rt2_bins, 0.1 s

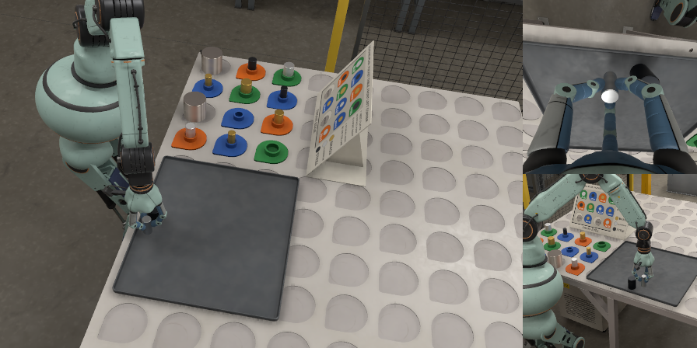R 230 -446 78, 0 0 -100, 42 91 0, 18, tips 0 -16 146, 15 8 146, -15 9 146. Base. Camera 595 -1305 1292, -5 67 -74, 98 16 7

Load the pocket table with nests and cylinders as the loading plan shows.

0 131 139 141 128 128 128 249 128 128 128 128 128 128 128 128 128 128 128 128
